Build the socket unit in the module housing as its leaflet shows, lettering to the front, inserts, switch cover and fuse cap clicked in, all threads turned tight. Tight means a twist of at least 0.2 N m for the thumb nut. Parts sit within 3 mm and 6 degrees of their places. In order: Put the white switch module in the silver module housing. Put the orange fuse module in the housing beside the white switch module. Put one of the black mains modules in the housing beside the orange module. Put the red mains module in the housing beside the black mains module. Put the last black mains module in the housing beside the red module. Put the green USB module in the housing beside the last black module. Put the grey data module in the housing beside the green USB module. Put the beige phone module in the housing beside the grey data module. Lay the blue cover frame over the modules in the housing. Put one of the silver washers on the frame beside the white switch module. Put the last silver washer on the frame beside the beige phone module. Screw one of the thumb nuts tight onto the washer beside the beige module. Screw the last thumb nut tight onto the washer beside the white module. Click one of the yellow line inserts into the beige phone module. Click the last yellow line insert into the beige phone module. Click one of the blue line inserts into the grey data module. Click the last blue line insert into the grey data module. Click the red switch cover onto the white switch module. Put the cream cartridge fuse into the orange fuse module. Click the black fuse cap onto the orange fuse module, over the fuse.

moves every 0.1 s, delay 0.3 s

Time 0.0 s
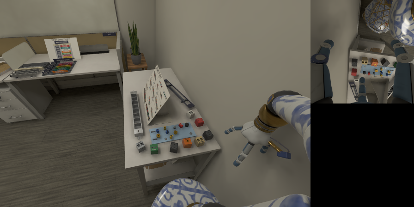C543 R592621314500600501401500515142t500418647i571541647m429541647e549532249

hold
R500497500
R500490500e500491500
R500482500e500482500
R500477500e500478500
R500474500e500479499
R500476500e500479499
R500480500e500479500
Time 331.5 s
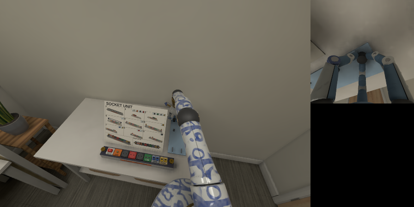C543 R539695413501600500594499535022t500480646i516509646m484509646e536603336

R500482495
R502475484
R505471469
R507475453
R509481441499499500500t500509496i490494495m511493494
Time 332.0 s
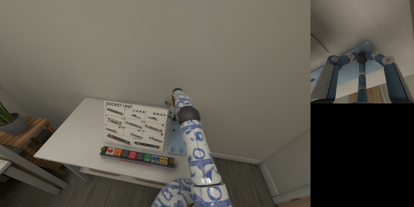C543 R539690412501600500594499535022t500480646i516509646m484509646e535598335

R510487435i488494494m512493493
R510490434t500510495i488493494m513492493
R506491434498499500500
R500492434
R488493436498499500500
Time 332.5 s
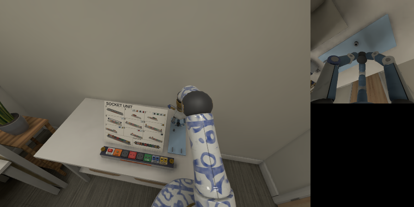C543 R544679386501600501593498536022t500480646i516509646m484509646e534567321

R475493442498498500500
R460495454499497500500
R447497466499497500500
R439498479498497500500
R436499490499497500500t500508497i489495495m510494495
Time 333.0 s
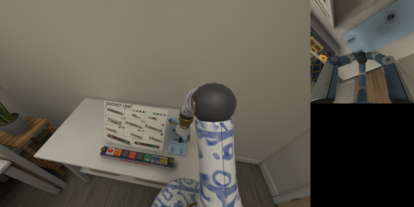C543 R540675352501600501593499538021t500481646i516509646m484509646e533548301

R435500496t500509496i488494494m512493494
R435500498499498501500t500510496
R434500499500497501500t500508496i490494495m510493495
R435500499500497501500t500509496i488494494m512493494
R435500499500497501500t500508496i490494495m510493494
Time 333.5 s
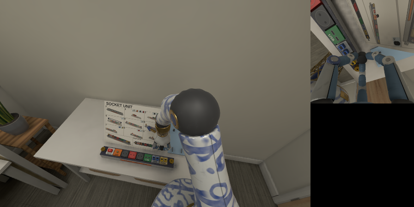C543 R507674342502600500591499542022t500480646i516509646m484509646e519546293

R435500499500497501500t500510496i488494494m512493494
R434500499500497501500i488493494
R436501500501497501500
R442503500501498501500m512492494
R451505500
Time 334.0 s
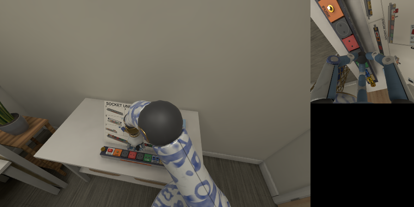C543 R471674341501600499588499547022t500480646i516509646m484509646e502554292

R468508500500499501500
R483509500
R493506501
R498503500t500507497i492496496m508495496
hold
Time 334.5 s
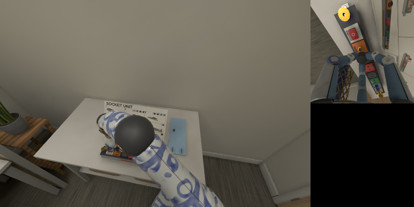C543 R443676340501600499587499550022t500480646i516509646m484509646e488566292

hold
hold
hold
hold
R501502500499499499500
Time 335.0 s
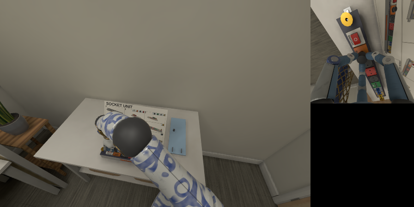C543 R441678340500600499586500550022t500480646i516509646m484509646e487568292

R502503501497499499500
R501505501
R501506500
R500506499
R500505500
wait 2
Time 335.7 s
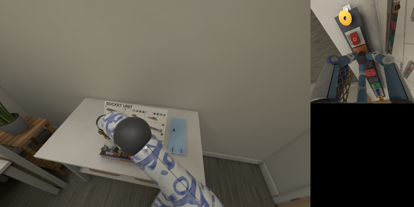C543 R442680340501600497586500551022t500480646i516509646m484509646e487570294

hold
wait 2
R500503500t500510495i488493494m513492493
R500506500t500511495i487492493m514492492
R500508500
R500508499t500511495i486492493
